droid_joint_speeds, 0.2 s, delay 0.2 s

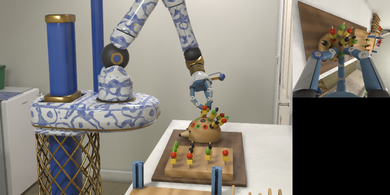R joints -25 26 5 133 112 -52 18, 421 1 128, 30 -65 -70, -42 -75 51, 14, tips 0 -15 146, 13 7 146, -13 8 146. Torso joints 571. Base. Camera 558 -1656 503, -22 96 -20, 98 22 -1

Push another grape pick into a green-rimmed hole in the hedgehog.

[0.00, 0.04, -0.02, 0.02, -0.06, 0.03, 0.06, 1.00, 0.000, 0.000, 0.000, 0.000, 0.000, 0.000, 0.000, 0.000, 0.000, 0.000, 0.000, 0.000, 0.00]
